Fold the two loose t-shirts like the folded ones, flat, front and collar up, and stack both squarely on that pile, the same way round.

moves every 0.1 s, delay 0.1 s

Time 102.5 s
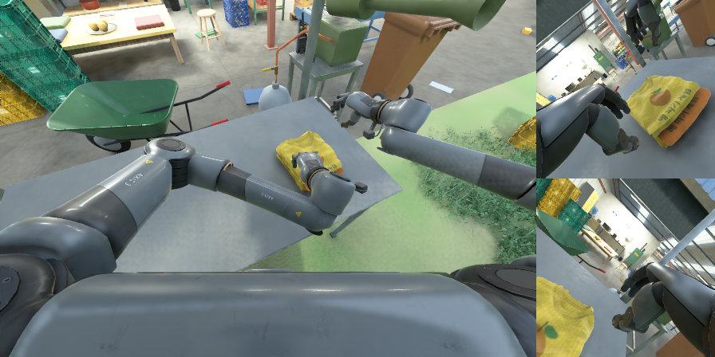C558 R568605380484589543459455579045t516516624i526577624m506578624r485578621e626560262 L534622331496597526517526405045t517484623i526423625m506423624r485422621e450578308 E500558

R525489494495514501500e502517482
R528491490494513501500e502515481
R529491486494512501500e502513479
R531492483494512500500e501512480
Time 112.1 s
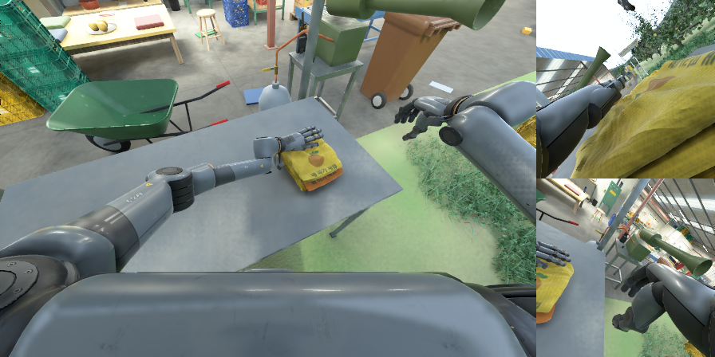C558 R606596354501598517501483598045t516516624i526577624m506578624r485578621e627571235 L541652381545585526426552458028t558397574i533357596m506347601r478356597e445592299 E500558

L512495472499500502500
L512498472499500502500
L512500472
R501501500 L513502472
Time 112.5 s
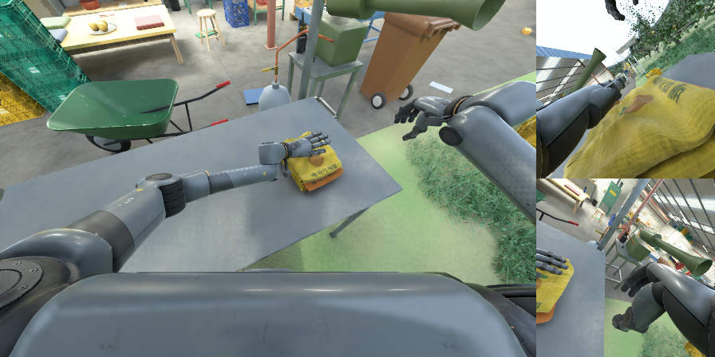C558 R606596354501598518501482598045t516516624i526577624m506578624r485578621e627571236 L546650369542587525424549457028t558397574i533357596m506347601r478356597e440595296 E500558

L513502472499500501500
L512504472
L510505477
L508506484
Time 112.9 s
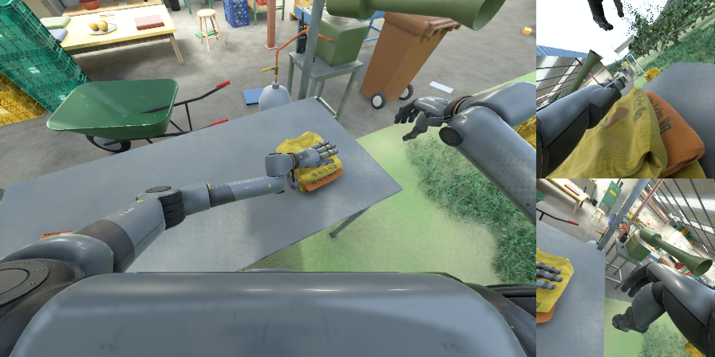C558 R606597354500598518501482598045t516516624i526577624m506578624r485578621e627571236 L551651357541588524424547456028t558397574i533357596m506347601r478356597e439601291 E500558

L505508491
L501512496
L500515499
L500518500
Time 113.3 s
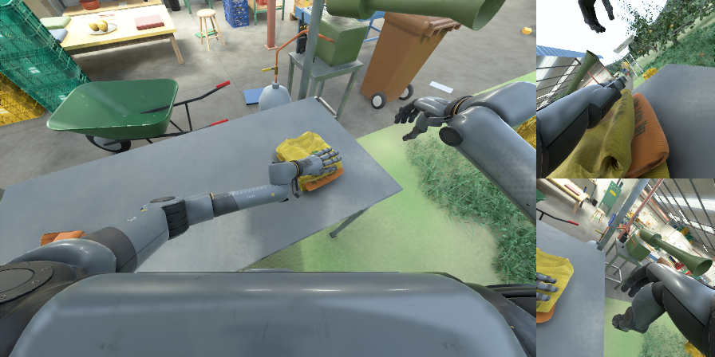C558 R606597354500598518501482598045t516516624i526577624m506578624r485578621e627571236 L554655352541588524424547456028t558397574i533357596m506347601r478356597e441605286 E500558

L500518500
L500516499
L500510500
L500503500500500501500
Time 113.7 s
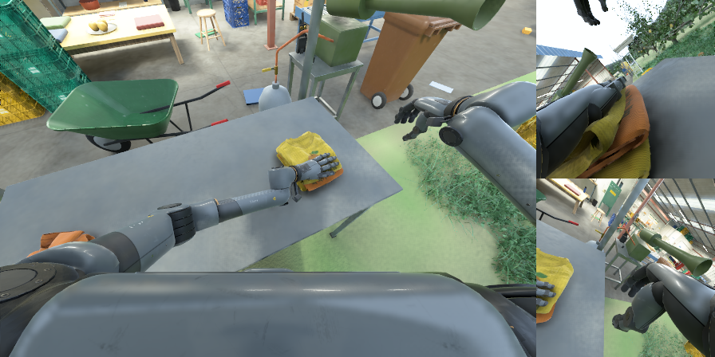C558 R606597354501598518501482598045t516516624i526577624m506578624r485578621e627571236 L554662352541588524424547456028t558397574i533357596m506347601r478356597e445607283 E500558

L499501500
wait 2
Lt499500500
hold
Li500501500
L500496500
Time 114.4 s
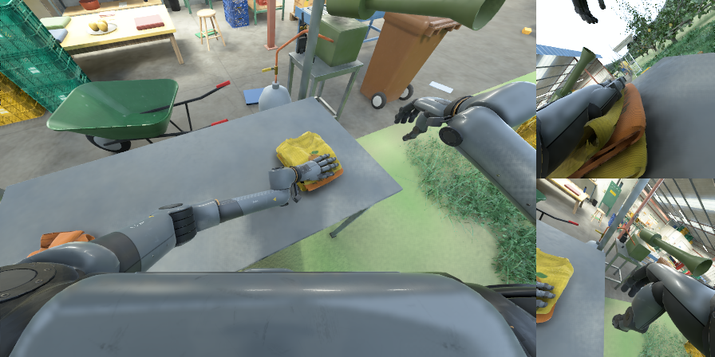C558 R606597354501598518501482598045t516516624i526577624m506578624r485578621e627571236 L554663352540588523423547456028t557397574i533357596m506347601r478356597e445607283 E500558

L500485501
L500475500
L500470500
L500470500
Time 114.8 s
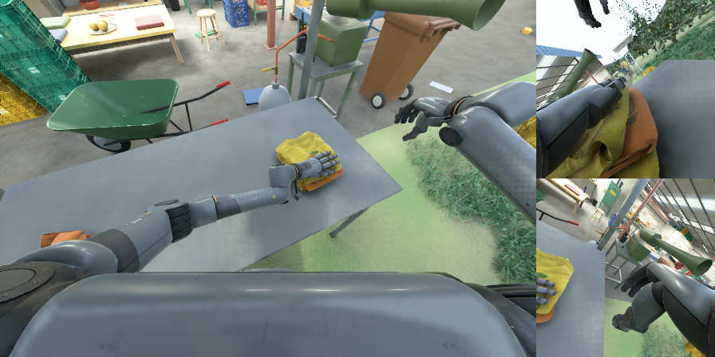C558 R606597354500598518501482598045t516516624i526577624m506578624r485578621e627571236 L554657352540588524423547456028t557397574i533358596m506347601r478356597e442605286 E500558

L499472500499498501500
L495473502498495502500
L488474505497494503500
L481475508497493504500
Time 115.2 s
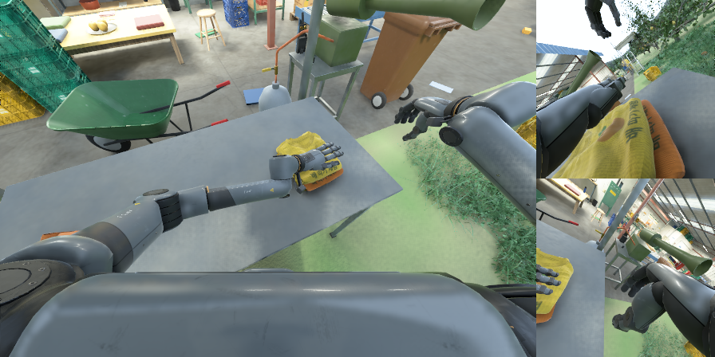C558 R606597354500598518501482598045t516516624i526577624m506578624r485578621e627571236 L552643353537590524425544451028t557397574i533358596m506347601r478356597e435599292 E500558

L473475510497492504500e478480512
L466476512496492504500
L460477514496491504500
L457478514496491505500
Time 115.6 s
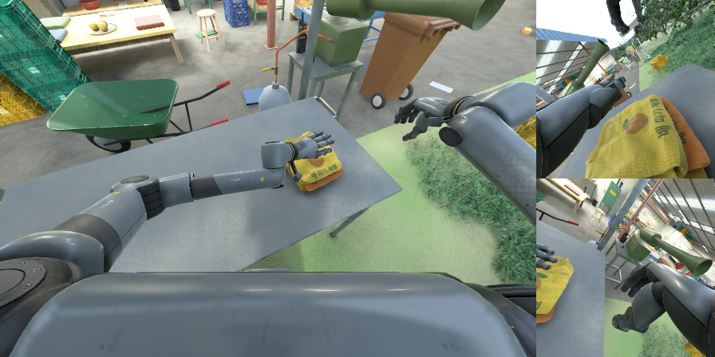C558 R606597354500598518501482598045t516516624i526577624m506578624r485578621e627571236 L541634357530593523428538442028t557397574i533358596m506347601r478356597e427592295 E500558

L455479514496491505500
L455480513496491505500
L456482511496491504500
L458483509497490504500
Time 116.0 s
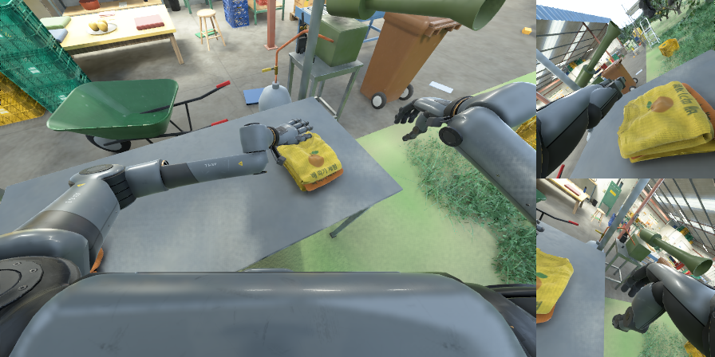C558 R606597354500598518501482598045t516516624i526577624m506578624r485578621e627571236 L521625363521596521435529430028t557397574i533358596m506347601r478356597e414583296 E500558

L460484506497488503500e477483494
L460484505496487502500
L460485504496487501500
L460486503497487501500
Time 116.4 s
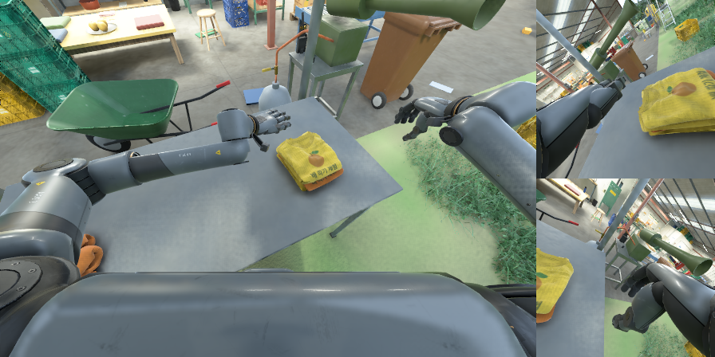C558 R606597354500598518501482598045t516516624i526577624m506578624r485578621e627571236 L503617366513597519447523418028t557397574i533358596m506347601r478356597e403576293 E500558

L459487503497488502500
L459487502497488502500
L460488501497488501500
L461490500497488501500e484484487
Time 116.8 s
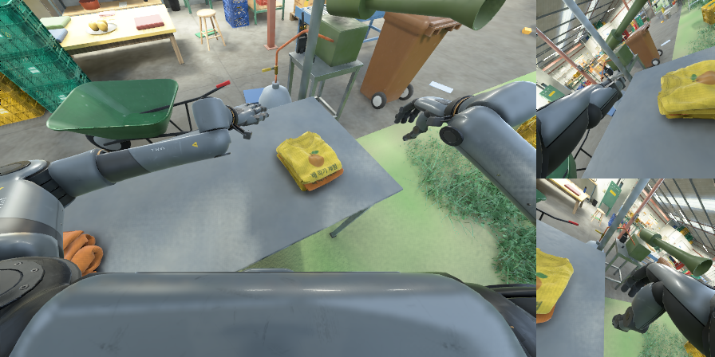C558 R606596354500598518501482598045t516516624i526577624m506578624r485578621e627571236 L485611367509598517463519409028t557397574i533358596m506347601r478356597e395570287 E500558

L462491500497489502500e484482487
L463491499497489502500
L464493498497489501500
L465493498498490501500
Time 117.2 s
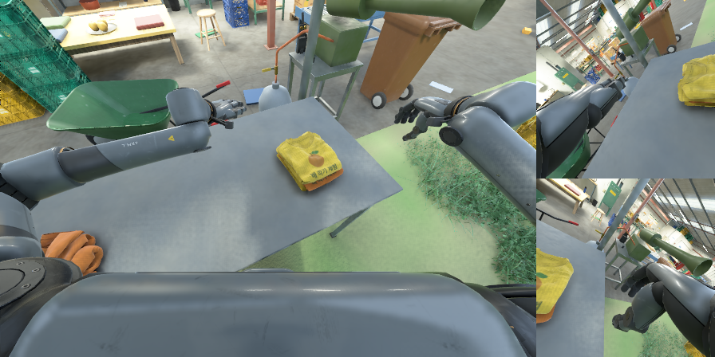C558 R606597354500598518501482598045t516516624i526577624m506578624r485578621e627571236 L467607367504599513480514403028t557397574i533358596m506347601r478356597e388564281 E500558

L466495497498491501500
L469495497498492501500
L472496497497492501500
L477498498498494501500
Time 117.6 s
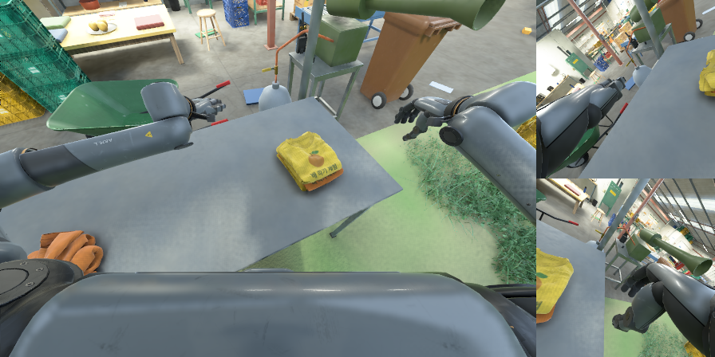C558 R606597354500598518501482598045t516516624i526577624m506578624r485578621e627571236 L453605366502599511493511401028t557397574i533358596m506347601r478356597e382558274 E500558

L488499499499497501500
hold
hold
hold
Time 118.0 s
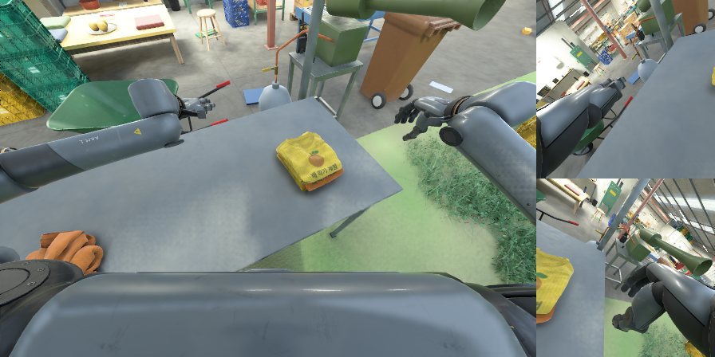C558 R606597354501598518501482598045t516516624i526577624m506578624r485578621e627571236 L446604365500600509499509400028t557397574i533358596m506347601r478356597e381556271 E500558

B500500503
B500500512
B500500528
R498499500 L498500500 B500500545
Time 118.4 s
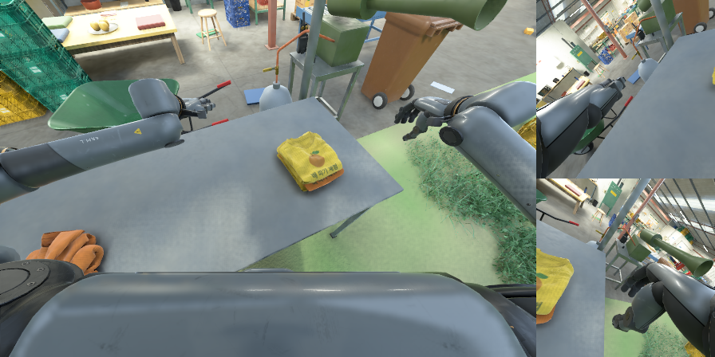C558 R606597354500598518501482598045t516516624i526577624m506578624r485578621e627571236 L446604365500600509499509400028t557397574i533358596m506347601r478356597e381556271 E500558

R497499501 B500500558
R497499501 B500500565
L498500499 B500500569
B500500569
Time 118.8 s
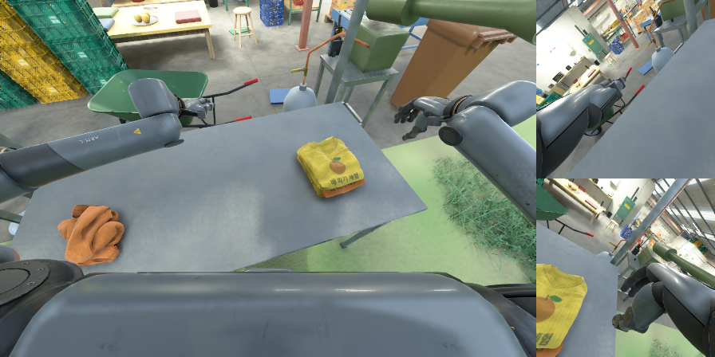C558 R606596354500598518501482598045t516516624i526577624m506578624r485578621e627571236 L446604365500600509499509400028t557397574i533358596m506347601r478356597e381556271 E500558

L500500499500499500500 B500500566
R500500500 B500500559
R500500500 L501500500 B500500548
B500500533
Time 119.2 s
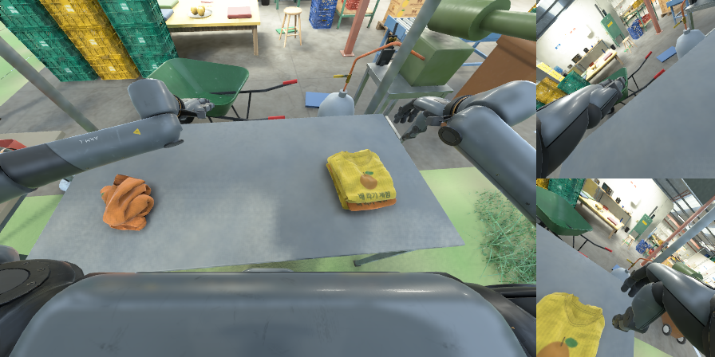C558 R606596355501598518501482598045t516516624i526577624m506578624r485578621e627571236 L446604365500600509500509400028t557397574i533358596m506347601r478356597e381556271 E500558

R502500499 B500500517
R503500498 L503499500500501500500
hold
hold
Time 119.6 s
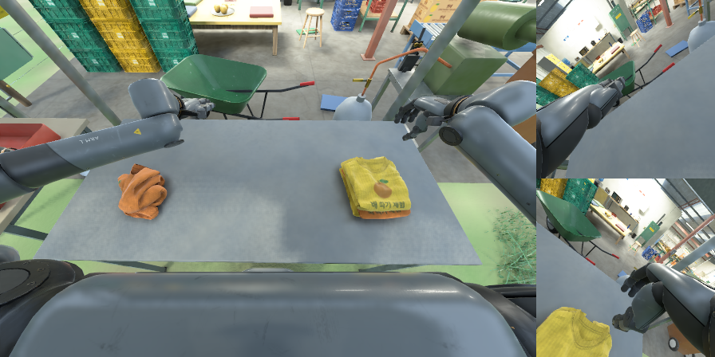C558 R606596354501598517501483598045t516516624i526577624m506578624r485578621e627571236 L446604365500600509499509400028t557397574i533358596m506347601r478356597e381556271 E500558

hold
hold
hold
hold
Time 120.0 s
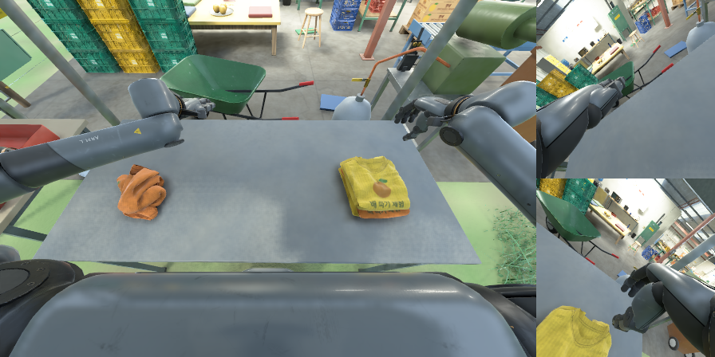C558 R606596354501598518501482598045t516516624i526577624m506578624r485578621e627571236 L447604365500600508499508400028t557397574i533358596m506347601r478356597e381556271 E500558

hold
Lt503501501i500501502
Lt519518511i499509510m500507506r500502502
Lt522547530i498519518m500521516r501511510
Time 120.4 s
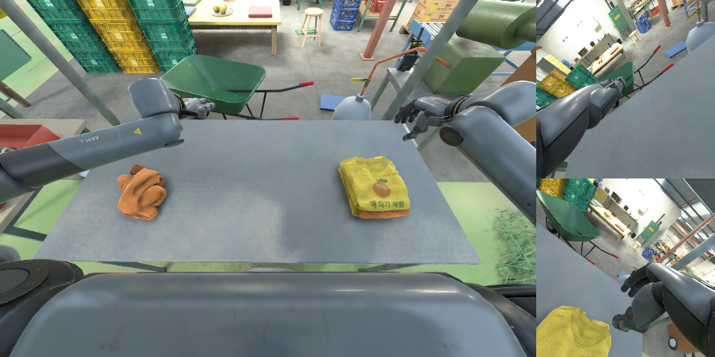C558 R606596354500598518501482598045t516516624i526577624m506578624r485578621e627571236 L446604365500600508499508400028t558397574i533358597m506347601r478356597e381556271 E500558

Lt501576544i497527521m500534519r502517515
Lt458592541i497526517m500533515r503530520
Lt441576522i498518510m500524509
Lt456545505i499510505m500514504r502517508
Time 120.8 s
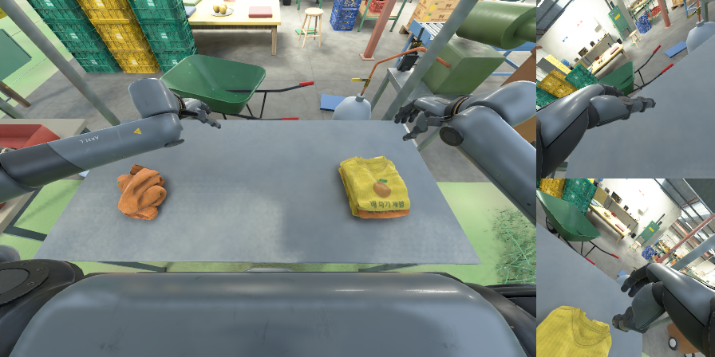C558 R606596354501598518501482598045t516516624i526577624m506578624r485578621e627571236 L446604365500600508499508400068t567466617i530383618m506379621r480373612e381556271 E500558

Lt480522497r501509503
Lt490508497
Lt493503499
L499500500t495497501i500502501m500502500r500503501
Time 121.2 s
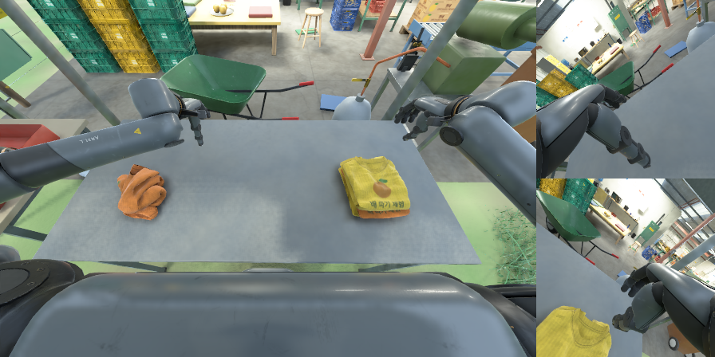C558 R606596354501598518501482598045t516516624i526577624m506578624r485578621e627571236 L446604365500600508499508400096t522513622i529393623m506392625r482392621e381556271 E500558

L491500499t498491502i499507502m500508500r501508500
L481501497t499486502i499512502m500512500r501512500
L474502496499500500500i499511501m500512500r501511500
L469502495t500489500i499510500m500512500r501512500
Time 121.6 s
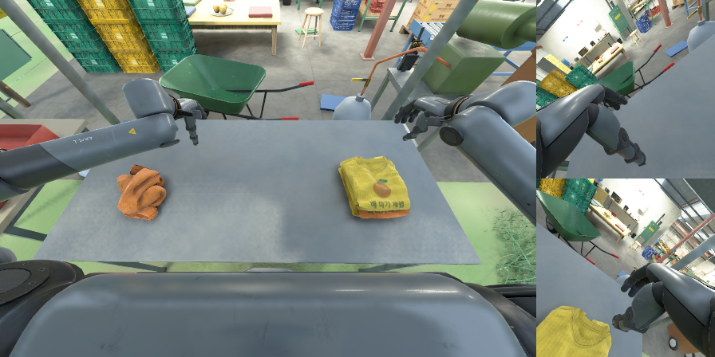C558 R606596354500598518501482598045t516516624i526577624m506578624r485578621e627571235 L442604364500600508499508400088t517505624i528400625m506399625r483400621e379554268 E500558

L466502495499500500500t500491499i499509499m500512500r501512500
L465503495499500500500t500491499i499510499m500512500r501512500
L463503495499500500500t500497500i499510500m500505500r500505500
L461504494498500500500t500496500i500505500m500505500r500505500
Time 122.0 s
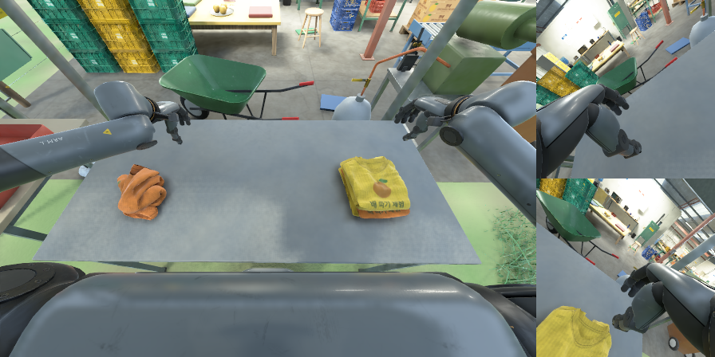C558 R606596354500598518501482598045t516516624i526577624m506578624r485578621e627571236 L428605362500600507499507400061t517492624i527413625m506414625r484415621e376546260 E500558

L459505493t500497500i500501500m500501500
L459505493499499500500t501484498i500506499m500505499
L458505493t500498500i500502500m500502500
L458505493498500501500t500492500i500506500m500504500
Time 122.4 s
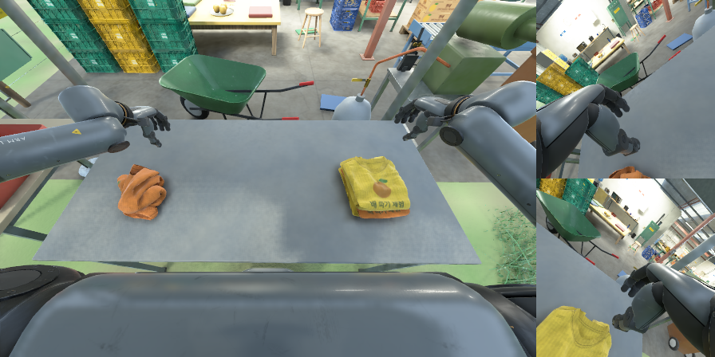C558 R606596354500598518501482598045t516516624i526577624m506578624r485578621e627571236 L411607360500600505500505400051t517486623i527419624m506419625r484419621e375537252 E500558

L458506493t499506501i500498501m500500501
L459506493499500500500i500498500m500499500
L459506492
L460507492499500500500t500502500
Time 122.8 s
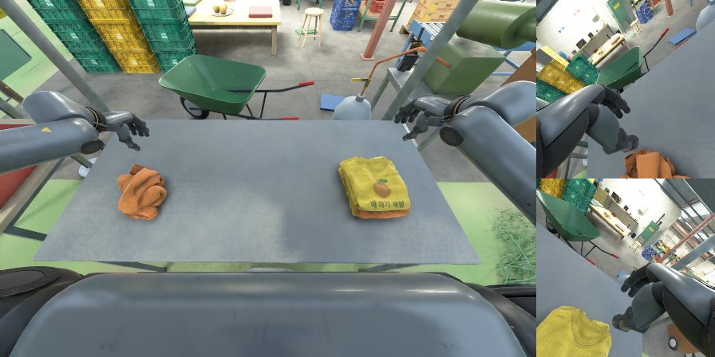C558 R606596354500598518501482598045t516516624i526577624m506578624r485578621e627571236 L392610356500600503499503400047t517484624i526421625m506421625r484419621e376531247 E500558

L462507492
L464507493499499500500
L466507494499499501500
L469507494498500501500
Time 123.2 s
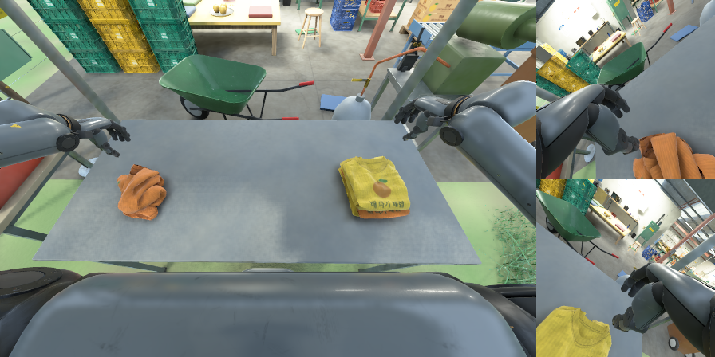C558 R606596354500598518501482598045t516516624i526577624m506578624r485578621e627571236 L375613353501600502500502400050t517486624i527420625m506420625r484419621e377529246 E500558

L472507494
L475506494
L484504496
L494501498
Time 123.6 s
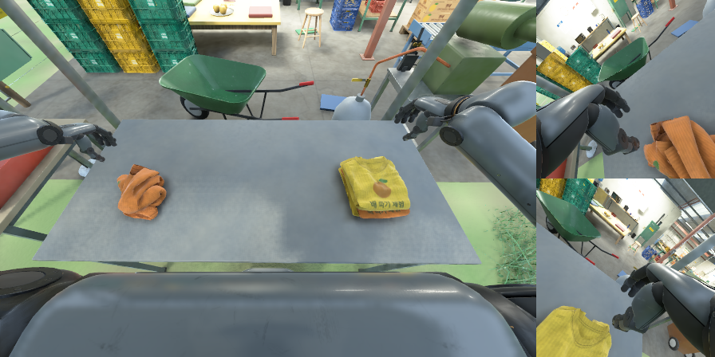C558 R606596354501598518501482598045t516516624i526577624m506578624r485578621e627571236 L363616351500600500500500400050t517486624i527420625m506420625r484419621e376530246 E500558

hold
L500499500
hold
L501505502500502500500
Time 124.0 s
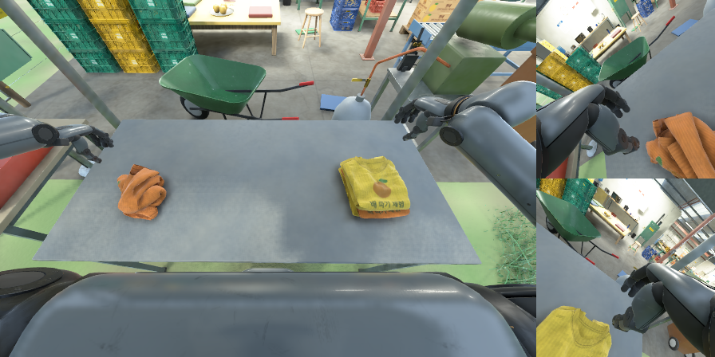C558 R606596354500598518501482598045t516516624i526577624m506578624r485578621e627571236 L361617350500600500500500400050t517486624i527420625m506420625r484419621e376531246 E500558

L502512504500504500500
L504518505500505500500
L504520506500506500500
L505521506500506500500
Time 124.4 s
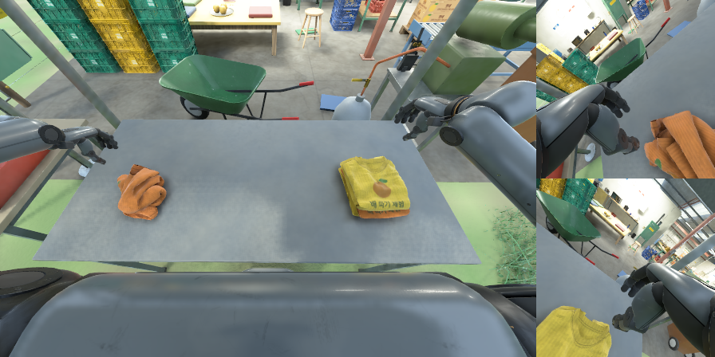C558 R606596354501598518501482598045t516516624i526577624m506578624r485578621e627571236 L362621352500600500495500400050t517486624i527420625m506420625r484419621e375535248 E500558

L505521507500506500500
L504519506500506500500e500514511
L503516505500505500500e500513510
L502510503500503500500e500509506
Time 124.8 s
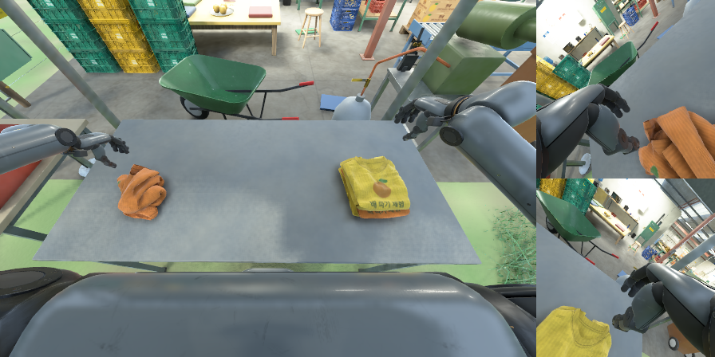C558 R606596354501598518501482598045t516516624i526577624m506578624r485578621e627571236 L364630354500600500485500401050t517486624i527420625m506420625r484419621e375542252 E500558

hold
L500499500
hold
hold
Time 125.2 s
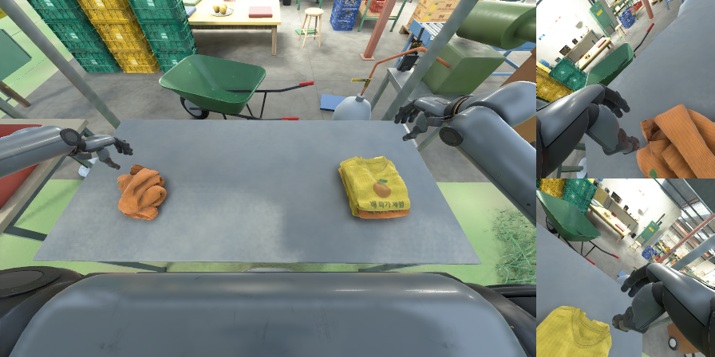C558 R606596354501598518501482598045t516516624i526577624m506578624r485578621e627571236 L365633355501600500483500402050t517486624i527420625m506420625r484419621e375544254 E500558

hold
L503504499500502500500t500499500r500503500
L507508498500503500500t501490499i500505500m500503500
L509512498500504500500t500498500i500502500m500502500r500502500
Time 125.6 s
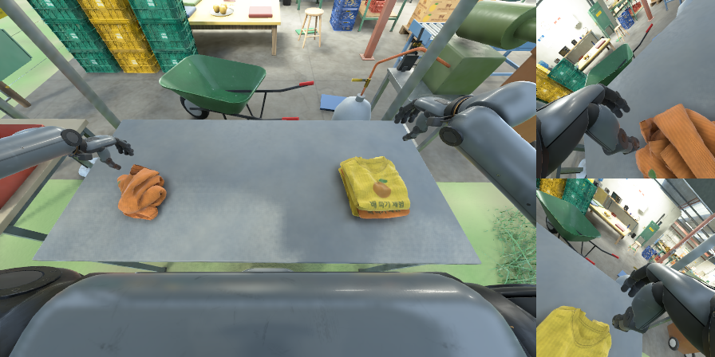C558 R606596354501598518501482598045t516516624i526577624m506578624r485578621e627571236 L366634355500600500481500402050t517486624i527420625m506420625r485421621e375545254 E500558

L508514498500505500500t501490499i500506500m500504500r500501500
L505515498500504500500t500503500i500501500m500502500r500501500
L503516499500503500500m500501500
L501516500i500498500
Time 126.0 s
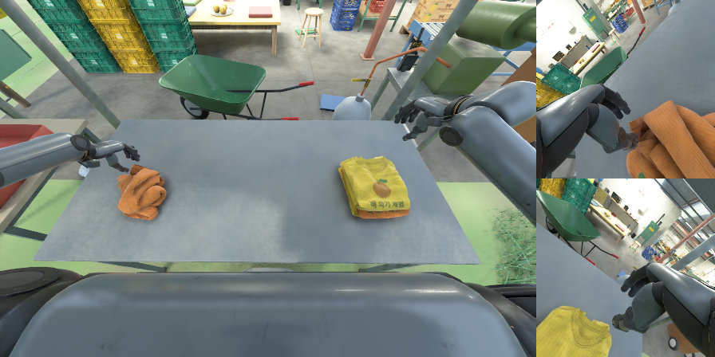C558 R606596354501598518501482598045t516516624i526577624m506578624r485578621e627571236 L368640354500600500475500403040t517480623i526425625m506423625r485422621e375548255 E500558

L500515500
L500514500
L500512500
L500507500
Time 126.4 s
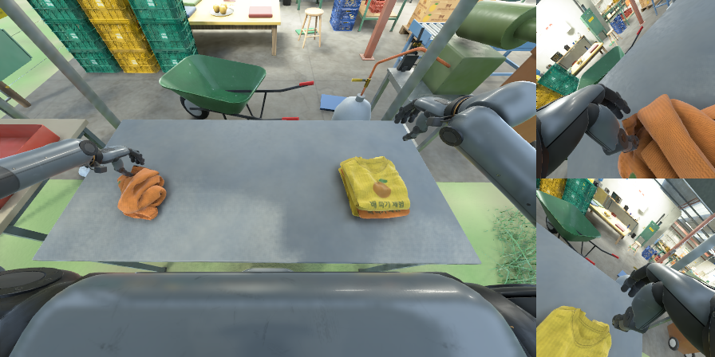C558 R606596354501598518501482598045t516516624i526577624m506578624r485578621e627571236 L369647354501600500474500403044t517484623i526423625m506423625r485423621e375553256 E500558

hold
hold
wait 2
L500501499t500497500i500503500m500503500r500503500
L499502498t500495500i500505500m500505500r500505500
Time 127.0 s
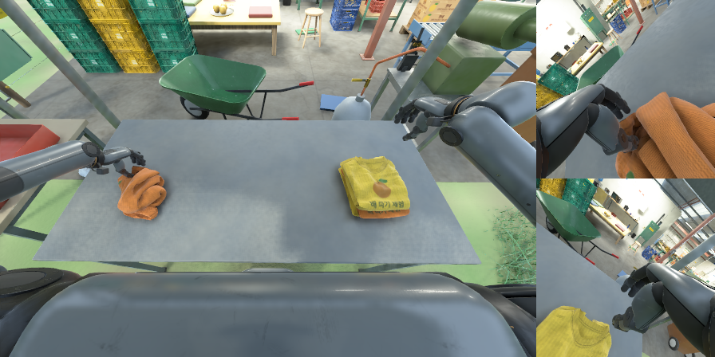C558 R606596354501598518501482598045t516516624i526577624m506578624r485578621e627571236 L369648354500600500474500403044t517484623i526423625m506423625r485423621e376554256 E500558

L499503498m500505500
L500503499t500496500i500505500m500505500r500505500
L500503499t500496500i500505500m500505500r500505500
L500503498m500505500r500505500
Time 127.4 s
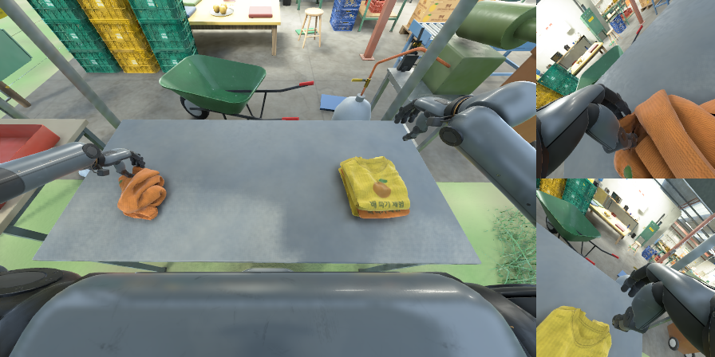C558 R606596354501598518501482598045t516516624i526577624m506578624r485578621e627571236 L369649353500600500474500403033t517479623i526429625m506429625r485429621e376554256 E500558

L500502499t500496500i500505500m500505500r500505500
Lt500496500i500505500m500505500r500505500
Lt500496500m500505500r500505500
Lt500496500i500505500m500505500r500505500
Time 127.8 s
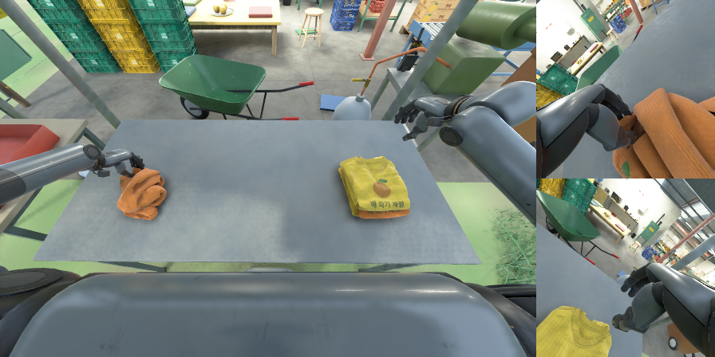C558 R606596354501598518501482598045t516516624i526577624m506578624r485578621e627571236 L369650353500600500474500403023t517475624i525435625m506435625r486435621e376555256 E500558

Lt500496500i500505500m500505500r500505500
Lt500496500i500505500m500505500r500505500
Lt500495500i500505500m500505500r500505500
Lt500495500i500505500m500505500r500505500
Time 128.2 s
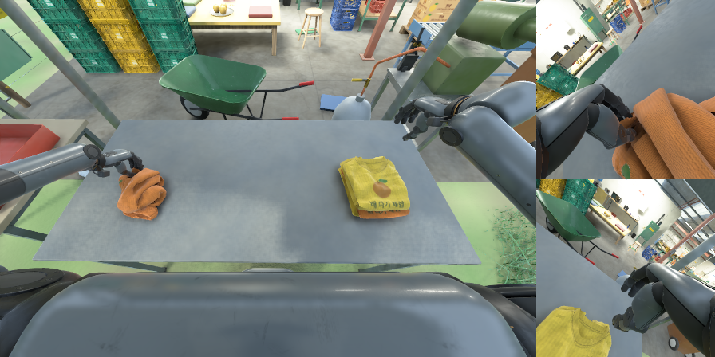C558 R606596354501598518501482598045t516516624i526577624m506578624r485578621e627571236 L369650353500600500474500403013t517470624i525440625m506441625r486441621e376555256 E500558

Lt500495500i500505500m500505500r500505500
Lt500495500i499505500m500505500r500505500
Lt500495500i499505500m500506500r500506500
Lt500495500i499506500m500506500r501506500
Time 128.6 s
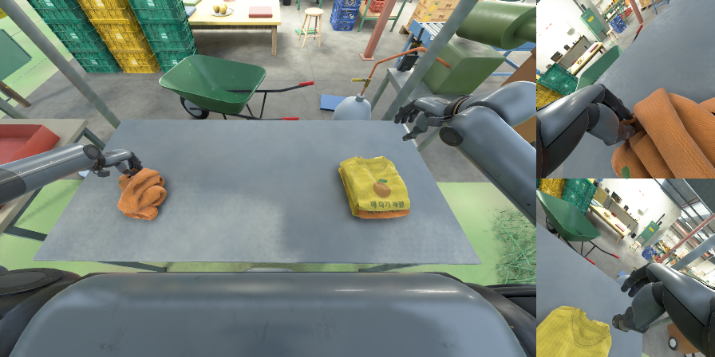C558 R606596354501598518501482598045t516516624i526577624m506578624r485578621e627571236 L369650353500600500474500403001t517464624i524446625m506447625r487447621e376555256 E500558

Lt500495500i499506499
Lt500494500
Lt500492499
Lt501488496i499507497m500505497
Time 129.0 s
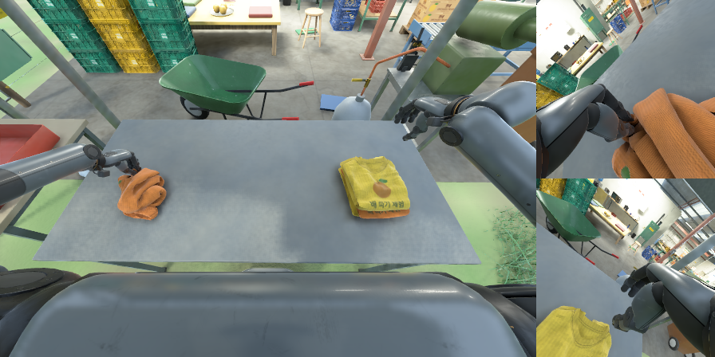C558 R606596354501598518501482598045t516516624i526577624m506578624r485578621e627571236 L369650353500600500474500403000t517463625i524449625m506450626r487452621e376555256 E500558

Lt503473488i499516493m500509495
L500498500t506460479i498524488m500514492
L501491499t506457476i498526487m500514492
L502484499i498526486
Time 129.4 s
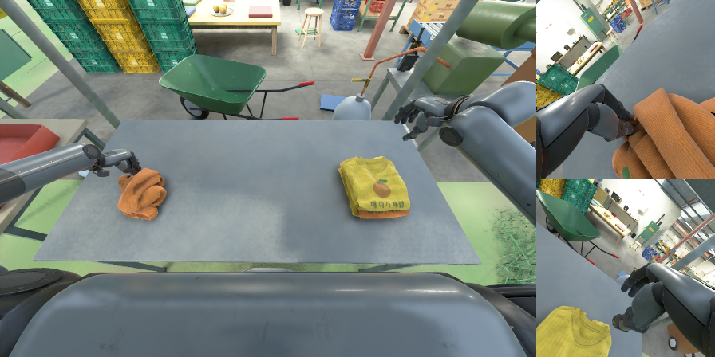C558 R606596354501598518501482598045t516516624i526577624m506578624r485578621e627571236 L369649353500600500474500403000t517461624i524449625m506451626r487452621e376555256 E500558

L502480499
L504477499t507459476
L505475499501501500500
L505475498503502499500
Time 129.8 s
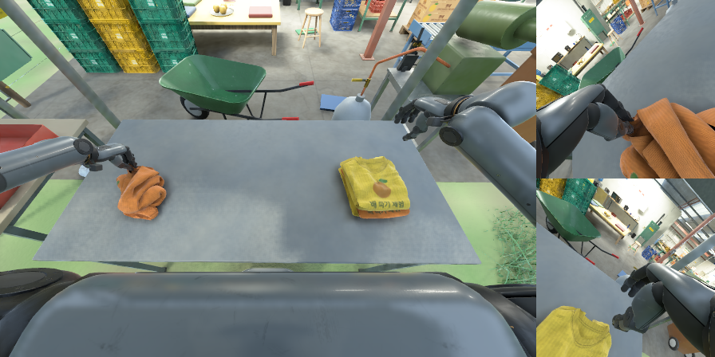C558 R606596354501598518501482598045t516516624i526577624m506578624r485578621e627571236 L370640353500600500474500403000t516460624i524450625m506450626r487452621e375549254 E500558

L506475497503503499500
L507475497504503499500
L509475497504503498500
L510476497504503498500
